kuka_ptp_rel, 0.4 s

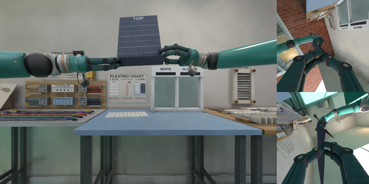R joints 102 61 -61 61 -1 76 23, 606 -96 1129, -15 99 6, -94 -16 30, 0, tips 0 -3 144, 12 8 145, -12 8 146. L joints 74 72 -39 102 -8 29 -19, 582 86 1094, 29 -95 13, 87 32 38, 0, tips 0 5 145, 12 -8 146, -12 -7 145. Torso joints 385. Base. Head 0 0. Camera 186 0 982, 100 0 0, 0 -100 0

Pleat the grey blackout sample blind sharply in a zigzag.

R: PTP_REL {A1 0.02, A2 -0.13, A3 -0.03, A4 -0.29, A5 -0.03, A6 0.17, A7 -0.04}
R: GRIP(0.3)
R: SET_thumb({thumb_x 0.0, thumb_y 2.1, thumb_z -3.2})
R: SET_index({index_x 0.0, index_y 1.7, index_z 1.5})
R: SET_middle({middle_x 0.0, middle_y 2.0, middle_z 0.9})
L: PTP_REL {A1 -1.04, A2 -1.56, A3 1.42, A4 0.02, A5 -1.49, A6 -0.04, A7 -3.23}
